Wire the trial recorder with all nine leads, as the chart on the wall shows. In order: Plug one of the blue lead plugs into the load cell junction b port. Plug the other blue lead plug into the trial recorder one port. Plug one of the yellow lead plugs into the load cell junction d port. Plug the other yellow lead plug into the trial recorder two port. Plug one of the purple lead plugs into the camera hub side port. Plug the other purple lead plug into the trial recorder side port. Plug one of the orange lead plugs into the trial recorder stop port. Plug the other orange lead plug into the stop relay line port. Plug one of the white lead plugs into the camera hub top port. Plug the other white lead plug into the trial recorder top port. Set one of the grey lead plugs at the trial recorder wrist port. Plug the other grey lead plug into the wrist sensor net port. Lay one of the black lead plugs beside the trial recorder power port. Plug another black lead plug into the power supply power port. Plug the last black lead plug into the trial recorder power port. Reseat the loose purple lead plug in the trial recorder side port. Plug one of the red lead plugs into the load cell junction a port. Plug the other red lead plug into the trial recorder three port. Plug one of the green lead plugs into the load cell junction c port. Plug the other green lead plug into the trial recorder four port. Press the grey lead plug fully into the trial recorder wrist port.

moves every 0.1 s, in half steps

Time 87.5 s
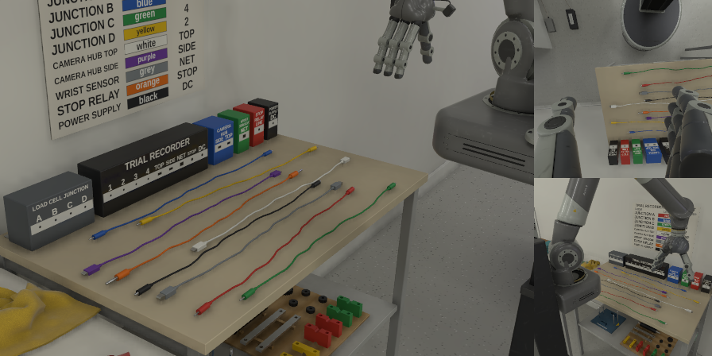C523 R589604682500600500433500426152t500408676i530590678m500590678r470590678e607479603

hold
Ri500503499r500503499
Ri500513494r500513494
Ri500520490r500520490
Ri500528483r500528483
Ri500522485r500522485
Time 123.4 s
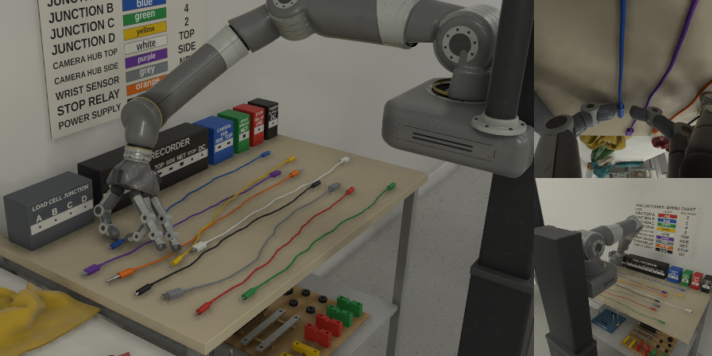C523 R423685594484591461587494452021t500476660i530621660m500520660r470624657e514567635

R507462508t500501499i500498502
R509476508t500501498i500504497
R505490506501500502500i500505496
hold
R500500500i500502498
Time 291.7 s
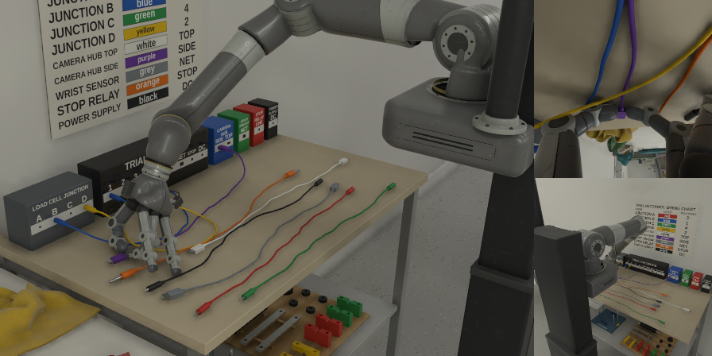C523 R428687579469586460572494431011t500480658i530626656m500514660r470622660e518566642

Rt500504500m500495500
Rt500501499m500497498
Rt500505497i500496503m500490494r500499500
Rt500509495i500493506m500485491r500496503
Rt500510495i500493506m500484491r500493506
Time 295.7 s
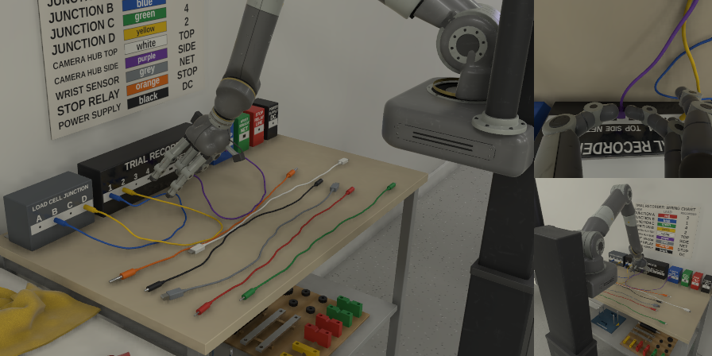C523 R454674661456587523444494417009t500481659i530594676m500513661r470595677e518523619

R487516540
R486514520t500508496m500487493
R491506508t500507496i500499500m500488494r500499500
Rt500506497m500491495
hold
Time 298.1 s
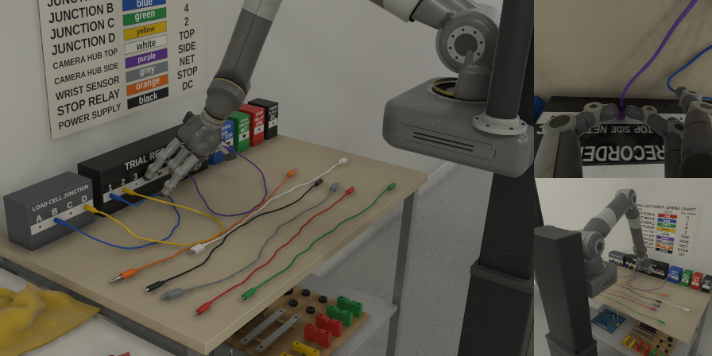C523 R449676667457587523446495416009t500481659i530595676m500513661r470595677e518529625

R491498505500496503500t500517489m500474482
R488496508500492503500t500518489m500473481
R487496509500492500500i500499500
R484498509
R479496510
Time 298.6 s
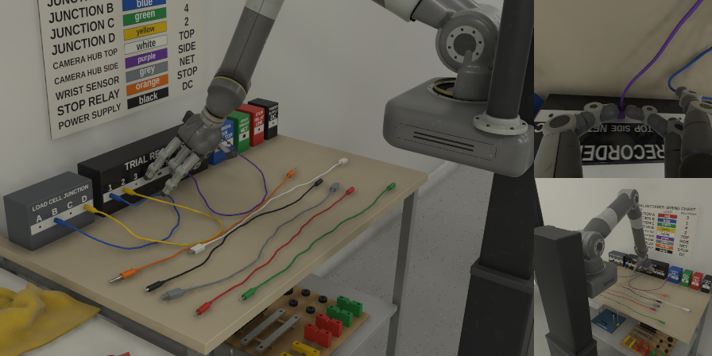C523 R448676668456587521449495414009t500481659i530595676m500513661r470595676e520529629

R478496511
R478498511
R481498511
hold
R479498510
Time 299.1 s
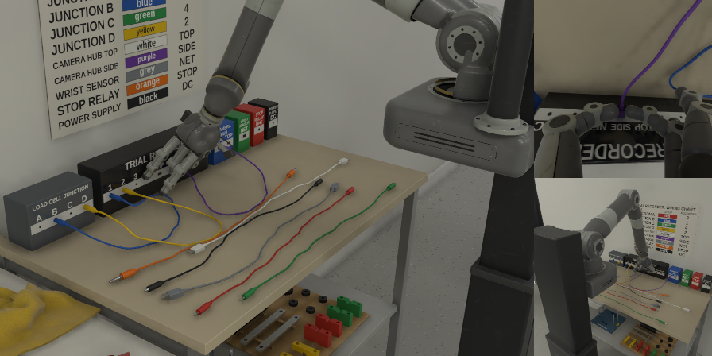C523 R447676668456587521449495414009t500481659i530595676m500513661r470596676e520530630

hold
hold
R476498512
R475498514
hold
hold
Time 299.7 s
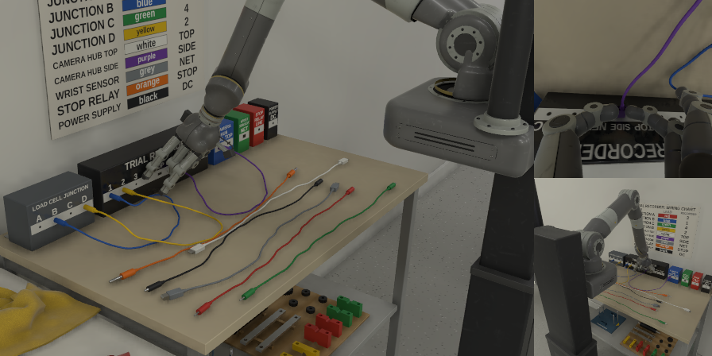C523 R447676668456587521449495414009t500481659i530595676m500514661r470596676e520530630

R488500505
R499500498
R502502496
hold
hold
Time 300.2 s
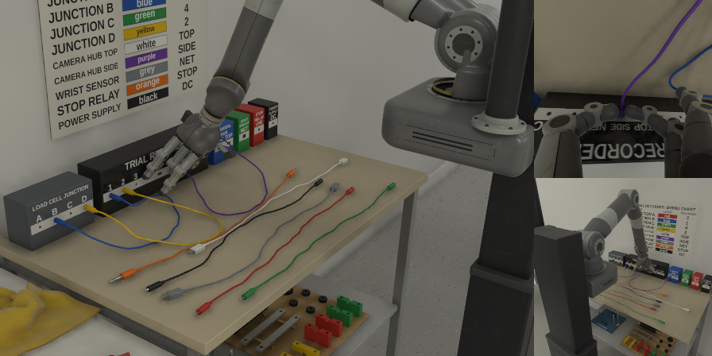C523 R447676668455587521449495414009t500481659i530595676m500513662r470595676e520529629

hold
hold
hold
hold
R499500498
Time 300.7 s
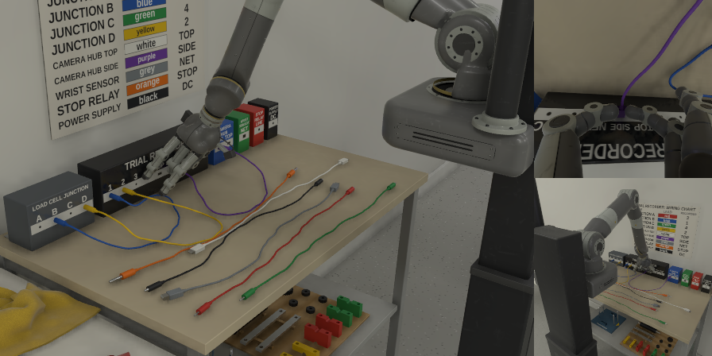C523 R447676668455587521449495414009t500481659i530595676m500513662r470595676e520529629

R496500501
Rt500513492i500508496m500480486r500506497
Rt500504496i500520489m500495494r500518490
Rt500497499i500522487m500505498r500520489
R497500500t500496499i500520487m500507498r500516490
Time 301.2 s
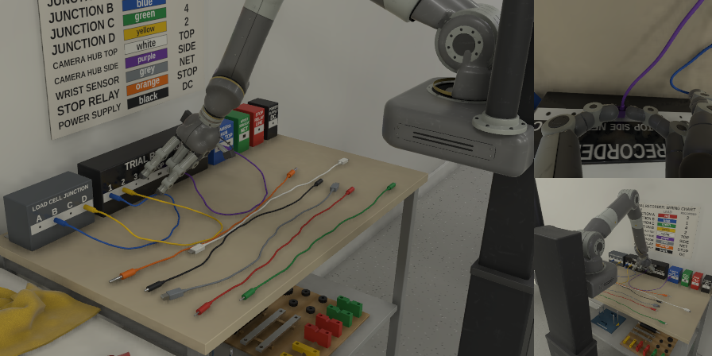C523 R447676668455587521449495414011t500480658i530614665m500515659r470613666e520529629

Rt500496500i500513489m500508500r500514489
Rt500497500i500508493m500504501
Rt500499500r500507494
hold
hold
R506492498
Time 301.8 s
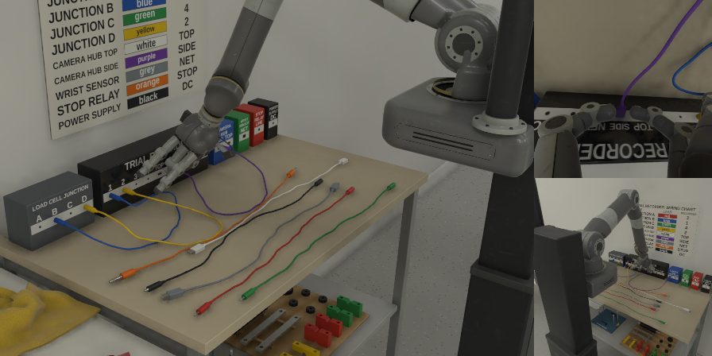C523 R447676668455587521450495414020t500477658i530625657m500521660r470625657e520529629

R515482493t500499500m500501500
R518470469500490500500
R516462442500478500500
R509466418499468498500
R500478402497460497500
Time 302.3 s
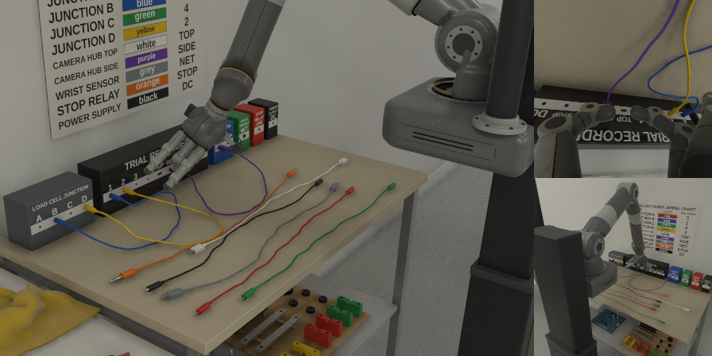C523 R450668656453587514462495407022t500476657i530625657m500521660r470625657e525520628

R492490396499456496500
R489496396500458497500
R487498393499458498500
R485500394497458497500
R486502398497460497500
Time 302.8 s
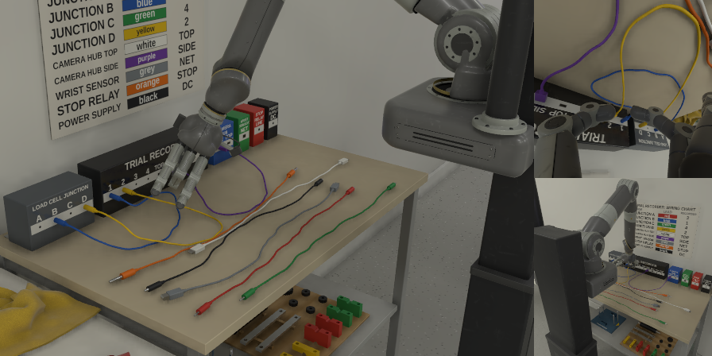C523 R448667627454588495502496400022t500476657i530625657m500521660r470625657e526518628

R486504398499460498500
R485506397499460498500
R483508395499460498500
R483510398500462497500
R483512398500462497500e483544514
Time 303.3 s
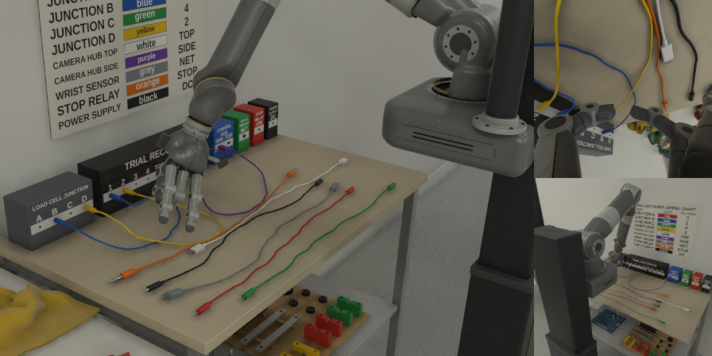C523 R444669598460589479538496408022t500476657i530625657m500521660r470625657e524525631

R483514398499460498500e482554516
R485516400499460498500e478560511
R483518404500460497500
R484522408500462497500
R488526431500472500500
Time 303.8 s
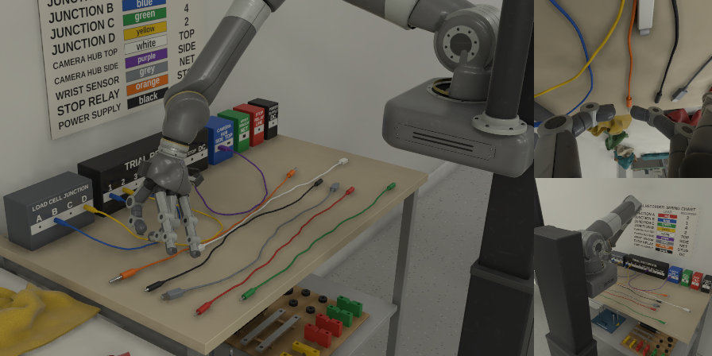C523 R440673573472590468567495426022t500476657i530625657m500521660r470625657e517541633

R492524460500486500500
R497514481
hold
R500500500
hold
hold
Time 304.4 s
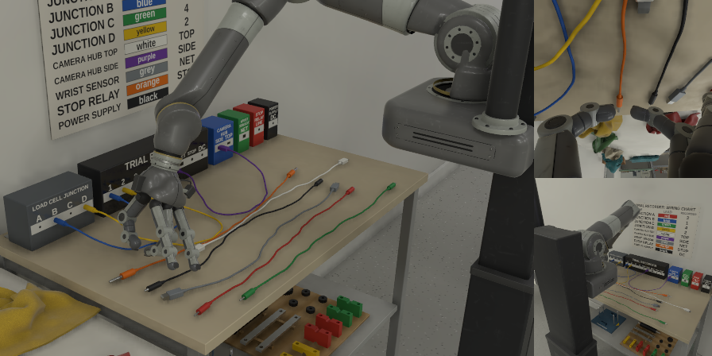C523 R439677565475591465574495433022t500476657i530625657m500521660r470625657e514546630

hold
hold
R496512498
R492526497500498500500
R492540494500496500500
R492546494
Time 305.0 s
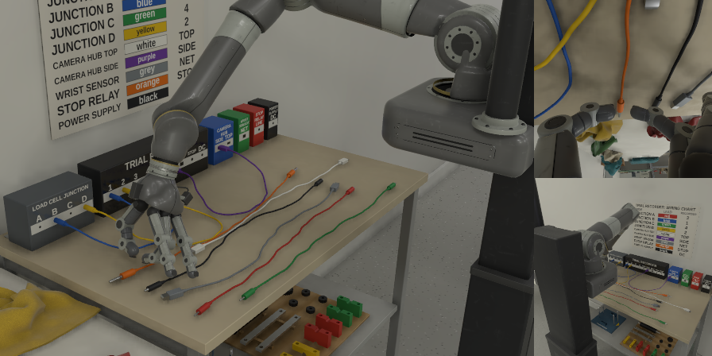C523 R438681565476591465575495434022t500476657i530625657m500521660r470625657e513551630

R497536497
R500522500
R501510502
R501506502
Ri500498502
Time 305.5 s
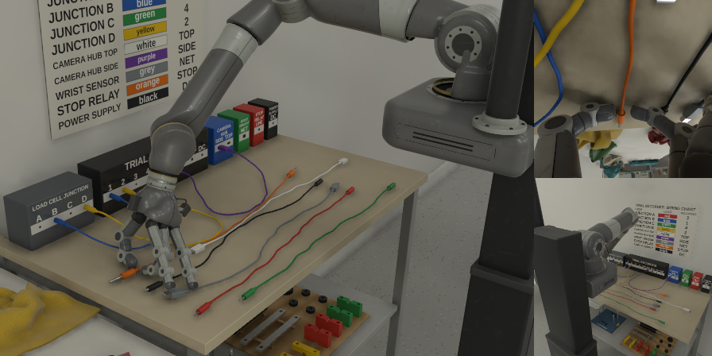C523 R437688564477591465575494434022t500477657i530626655m500521660r470625657e512556629

hold
Ri500497503
Rt500499501
Ri500496504
hold
Rt500504501i500497502m500496500
Ri500499501m500495500
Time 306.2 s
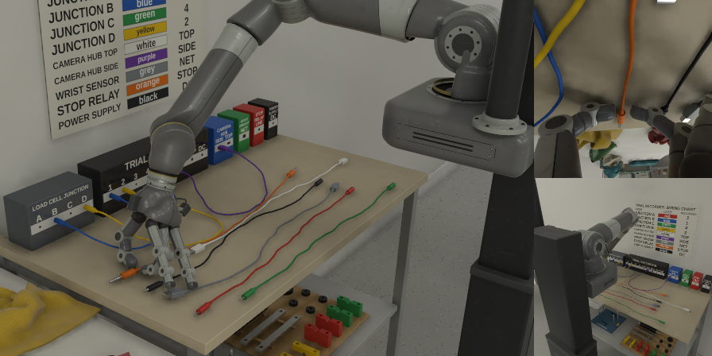C523 R437687564477591465575494434019t500478658i530626656m500520660r470625657e512556629

Rt500505500m500495500
Rt500504500m500495500
Rt500503500m500495500
Rt500503500m500495500
Rt500503500m500495500
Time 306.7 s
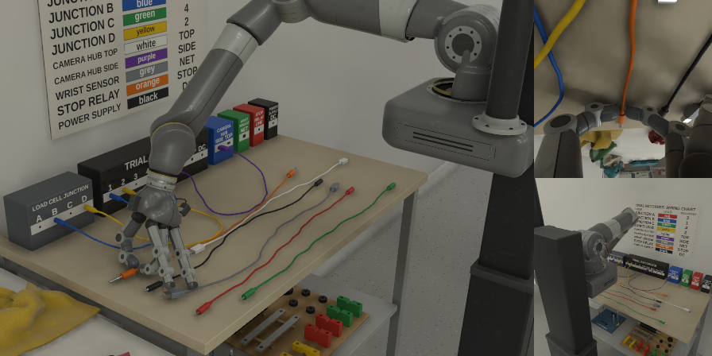C523 R437688564477591465575494434007t500482658i530626655m500513660r470625657e512556629

Rt500504500m500495500
Rt500504500m500495500
Rt500504500m500495500
Rt500500499m500498499
R502500499t500502499i500497503m500495497r500497503
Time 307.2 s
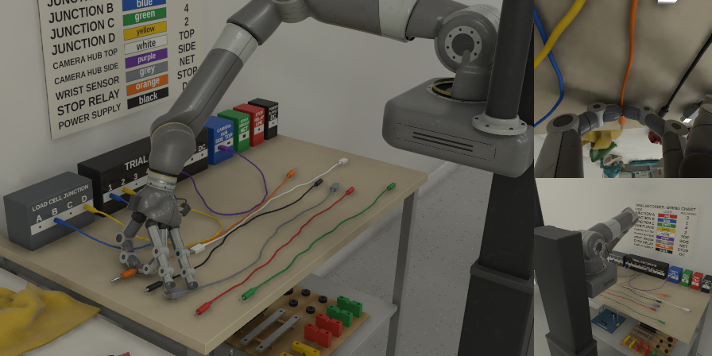C523 R437687564477591465575494434000t500485658i530626656m500509661r470625657e512556629

R503498500t500504498i500492507m500491495r500493506
R504498505t500505498i500490508r500493506
R508498509i500491508r500492506
R512500516r500492506
R518500521i500492506r500492506
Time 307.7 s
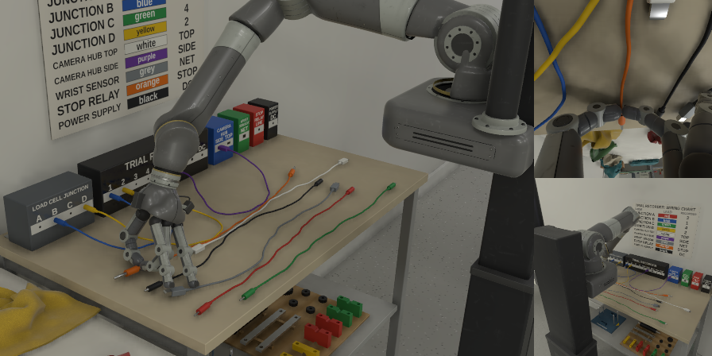C523 R439687566477591465575493434000t500485658i530621661m500508661r470614666e513555631

R521496524i500492507r500492505
R521492524i500492506r500492505
R518488521i500492506r500492505
R514480517i500492506r500492505
R508476512i500492505r500493504
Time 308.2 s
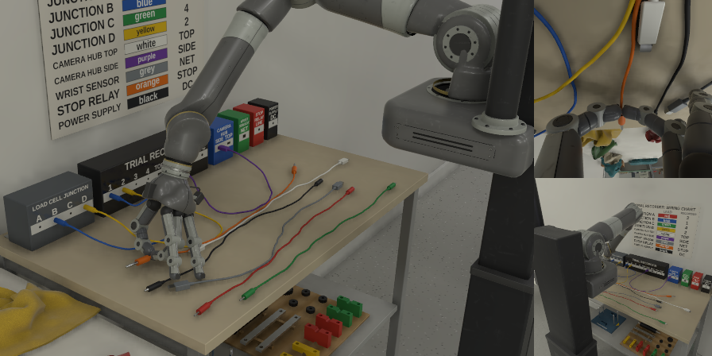C523 R444683571476591465575494434000t500485658i530611668m500508661r470602673e516550635

R503478503i500493505m500493496r500496502
R500486500t500503499i500497502m500495497r500500499
Ri500500499r500503498
Ri500507495r500506496
Ri500510493r500507496
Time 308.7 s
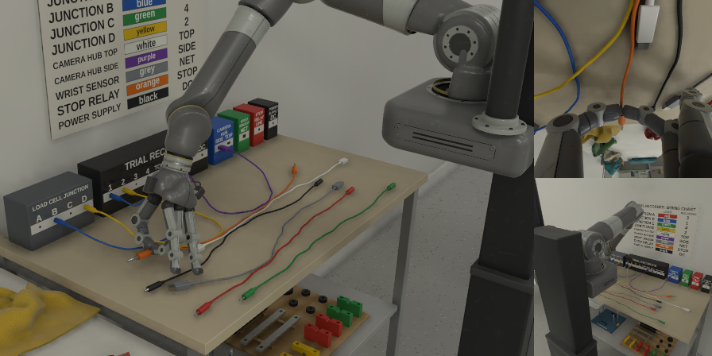C523 R444680571476591465575495434000t500485659i530606671m500508661r470603672e517547635

Rr500506496
hold
hold
R504488507500504500500t500504497m500493495r500500501
R509476519500510500500t500505497i500500499m500492495r500495503
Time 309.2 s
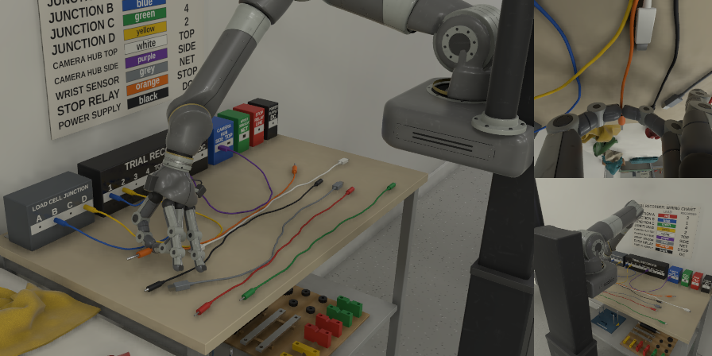C523 R444680572476591465574495433000t500485659i530612668m500508661r470608669e517546635

R517468544499526498500i500499501r500492504
R529468567499540496500i500498501m500491495r500492504
R535474586499548496500r500493504
R539480594498550494500t500506497i500501499m500489494r500495503
R538486596498550494500t500507496m500488493r500496502
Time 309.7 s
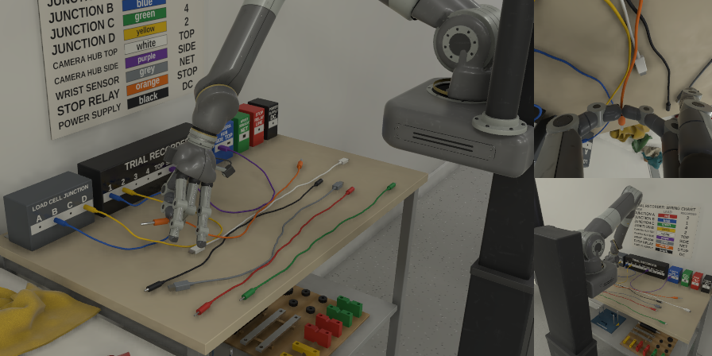C523 R452672594466591476541491409000t500486658i530604673m500508661r470597675e524527633

R538490599498548494500t500508495i500504498m500487491
R537494598499546496500t500509495m500485491r500498501
R535496599497546497500t500510494m500484489
R534496600497546497500
R535498602497544497500i500499500
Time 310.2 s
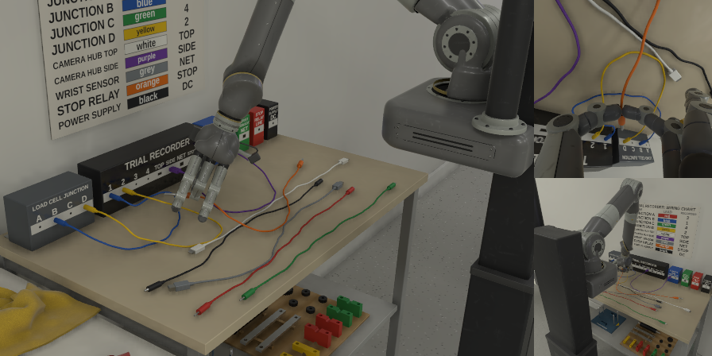C523 R462670622462592490497487401000t500486658i530608670m500508661r470595676e530518633

R533500599497542497500i500498501
R531502600497542497500i500497502
R528504600497542497500i500495503
R528506603496542498500i500497502
R524508604496540498500
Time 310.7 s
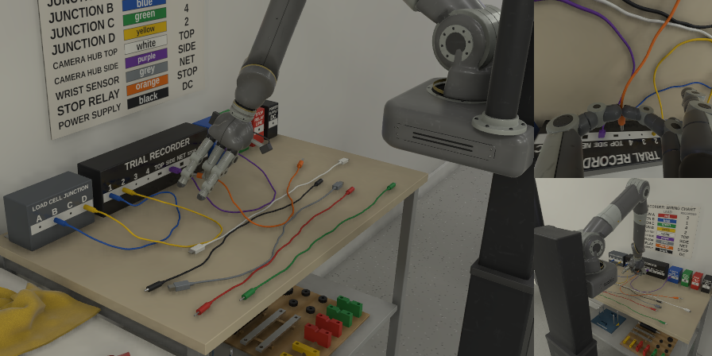C523 R470671650462592502458484411000t500486658i530603673m500508661r470595676e536517640

R519510605497536500500
R513512597497530500500
R506514587499524498500
R498514571500514500500t500509495i500501499m500486491
R490514553t500508496m500487492
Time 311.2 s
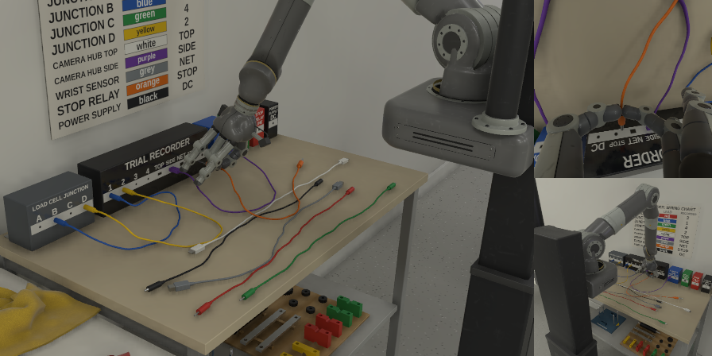C523 R471675673463593508439482423000t500486659i530603673m500508661r470595676e542524651

R487512537t500507496i500499500m500488493r500499500
R488510523t500505497i500497501m500491495
R492506509i500496502
Ri500496502r500501500
Ri500496502
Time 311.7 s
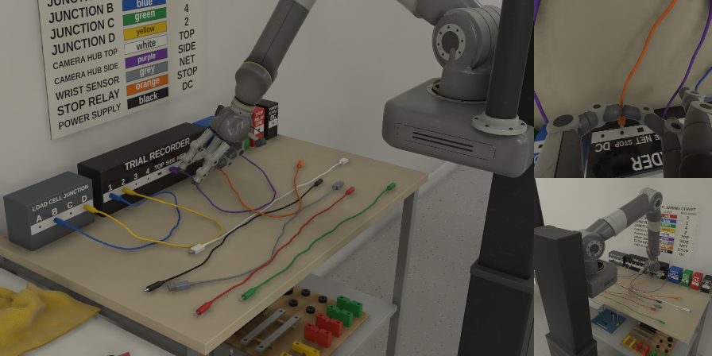C523 R469677678463593508439483422000t500486659i530599675m500508662r470594676e544528655

hold
hold
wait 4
R494500502
R490498506499500498500
R488498508
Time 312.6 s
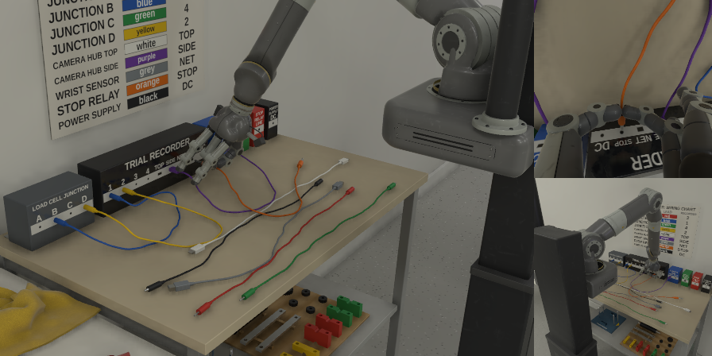C523 R468677678464593508439483423000t500486659i530597676m500508662r470595677e544529656

R489496509499500498500
R493498504
R495500504
R495500504
R495500504
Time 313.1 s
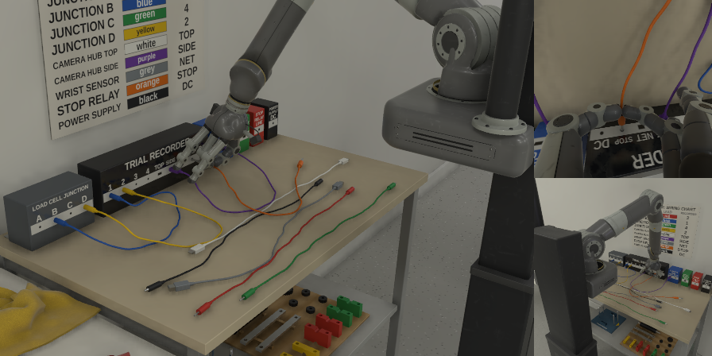C523 R466676680464593507439483423000t500486659i530597676m500508662r470595677e544531657

R494500502
R494500502
R493500504
R494500505
R495500504
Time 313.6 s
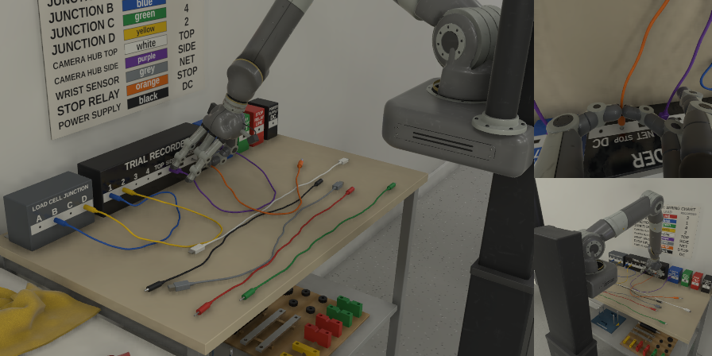C523 R465677681464593507439483423000t500486659i530597676m500508662r470595677e544532657

R494500502
R494500502t500506497i500498500m500490494
Rt500507496m500489493
Rm500488492
Rt500508495m500486491
R495498504500498500500t500511494i500501500m500483489r500501499
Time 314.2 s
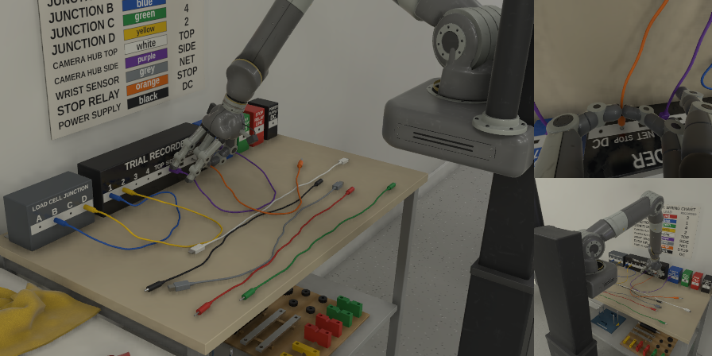C523 R464677681465593507439483423000t500486658i530595676m500508662r470595677e544532657

R494498505500490500500t500516490i500502499m500475482r500502499
R491498508501484502500t500516489i500501500m500474480r500501499
R488498510501488502500t500517489i500499500
R485498510i500499501r500499500
R487500506
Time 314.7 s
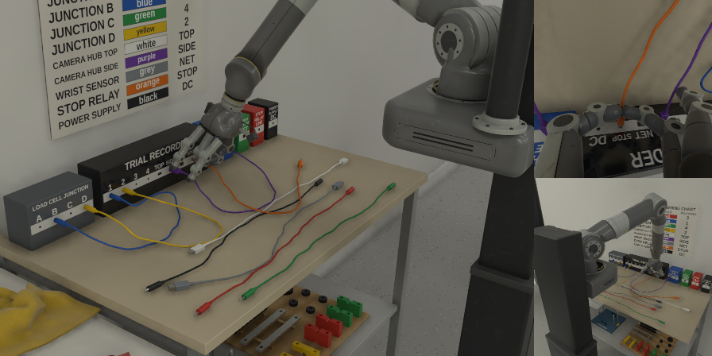C523 R463677682464593504445483418000t500486658i530595676m500509662r470595676e547535661

R485498510501498502500
R484498512
R482498513501496502500
R479496513
R479494515501496502500
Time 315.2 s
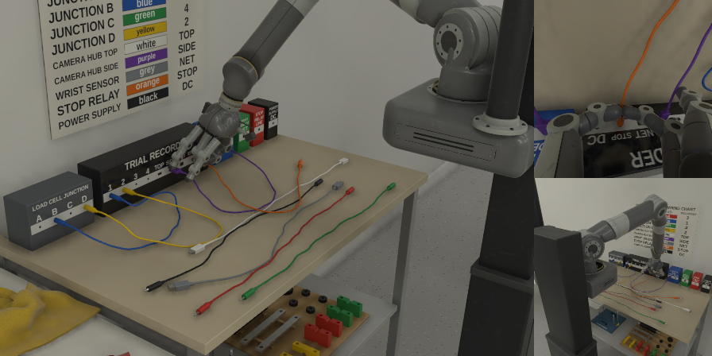C523 R461677683464593504447483417000t500486659i530595676m500508661r470595676e547537662

R482494513
R484494512
R484494512
R481494514
hold
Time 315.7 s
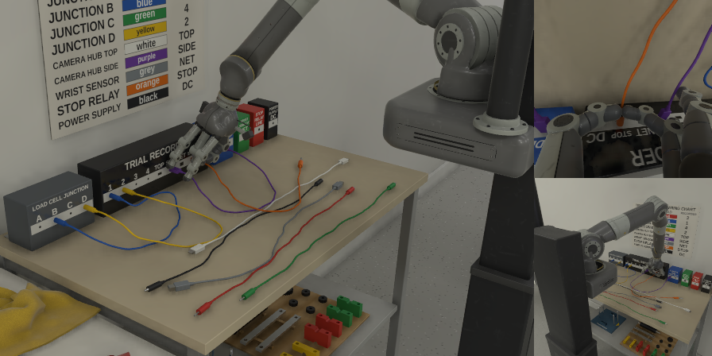C523 R460677684465594503447483417000t500486659i530595676m500508661r470595676e547539663

R481492514
hold
hold
R478492517
hold
R476492518
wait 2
R488494508
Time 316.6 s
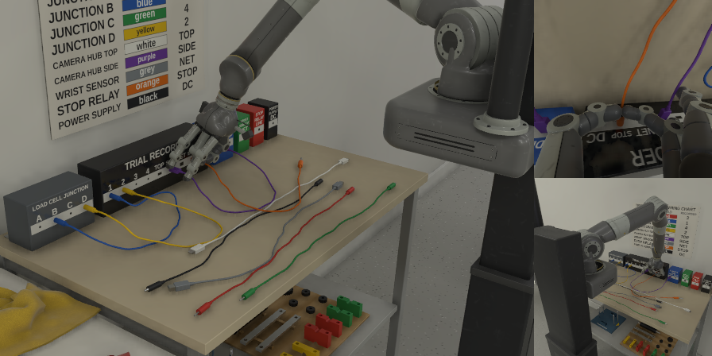C523 R460677684465594503447483417000t500486659i530595676m500508661r470595676e547539663

R500496500
R502496499
R502496499
R502496499
hold
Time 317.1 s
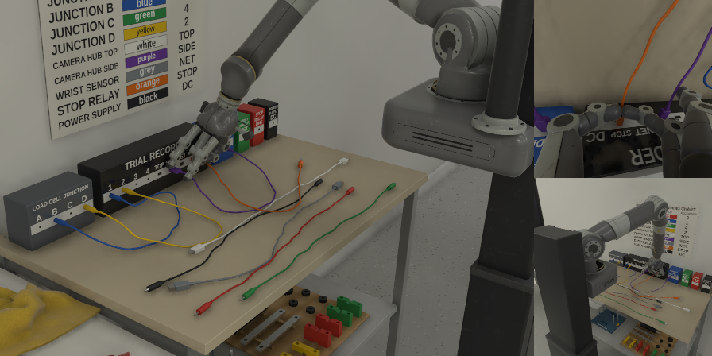C523 R460677684464593504448483417000t500486659i530595676m500508661r470595676e547537662

hold
hold
hold
R500498500t500515490i500502499m500477484r500503499
R498498501t500507494i500514493m500490491r500513494
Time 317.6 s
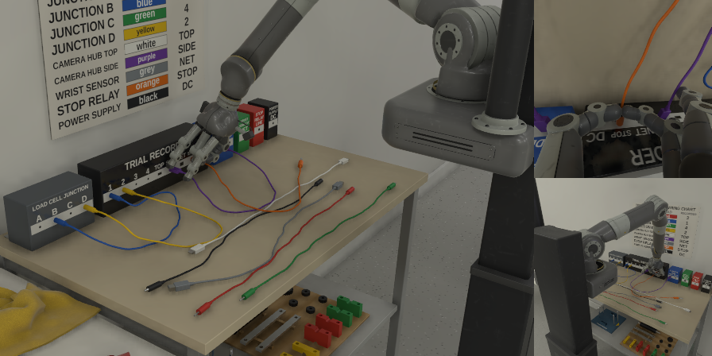C523 R460677684464593503448483417000t500486659i530597676m500508661r470596675e547537662

Rt500497498i500522487m500505498r500522487
Rt500494499i500520487m500510499r500521486
R498496501t500493500i500513491m500512500r500516489
Rt500494500i500510492m500508501r500510492
Rt500495501i500507494m500503501r500506495
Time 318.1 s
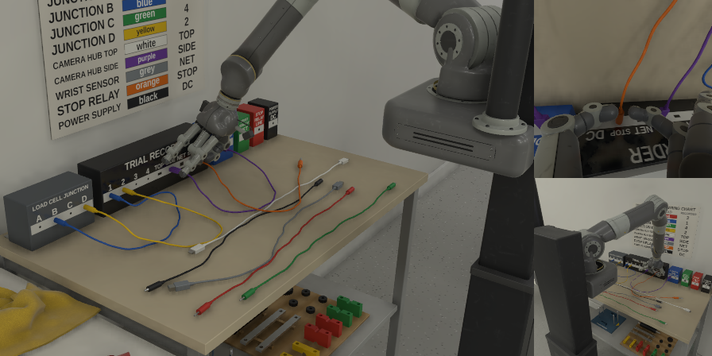C523 R460676684464593504448483416014t500480657i530621660m500518660r470622660e547537662

hold
Rt500500501i500502498
Rt500501500
R504494499t500502500
R510482496
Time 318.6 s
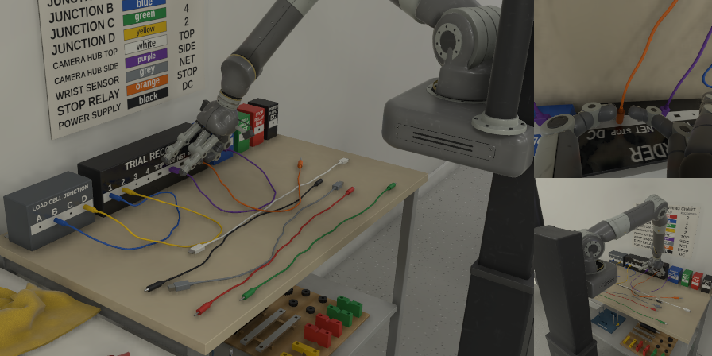C523 R461675684464593504448483416016t500479658i530624657m500519660r470624657e547537662

R530468498500506500500t500497500m500503500
R558460500503520500500t500497500
R579464506504534499500
R591476514504544499500
R597490527507548499500
